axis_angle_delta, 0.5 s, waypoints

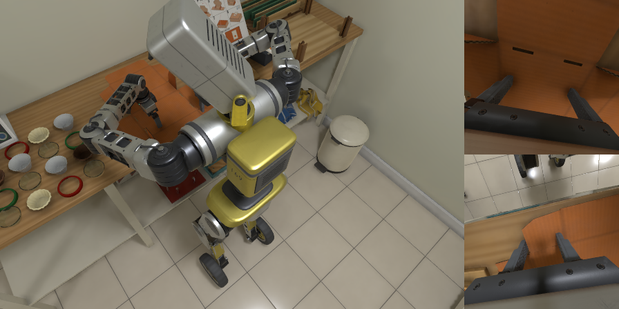R 385 -160 16, 0 9 -100, 3 100 9, 56. L 495 64 16, 0 -10 -99, 100 -3 0, 110. Base. Camera -356 372 1007, 40 -37 -84, -66 -75 2

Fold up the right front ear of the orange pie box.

right position: 0.2 1.8 3.5; rotation: 1.00 -0.02 0.02 12.4; gripper: 5.5
left position: 0.0 0.0 -1.7; rotation: -0.98 0.11 0.17 0.4
base: 0.0 0.0 0.0
